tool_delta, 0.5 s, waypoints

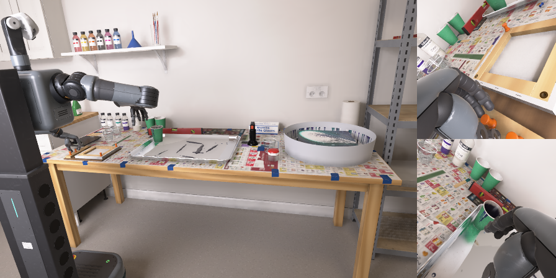R -464 380 1572, -2 100 0, 16 0 99, 96, tips 17 -13 122, 29 104 124, 6 107 125, -18 107 121. L -933 560 1635, 4 100 6, -71 7 -70, 27, tips 16 -25 124, 25 -68 125, 6 -69 124, -13 -40 67. Base. Camera 603, -2 31 95, 100 6 0

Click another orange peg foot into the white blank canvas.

R500500500t500500500i500501500m500500500r500500500 L497501500500500500501t500500499i500500500m500500500r500500500 B500500500
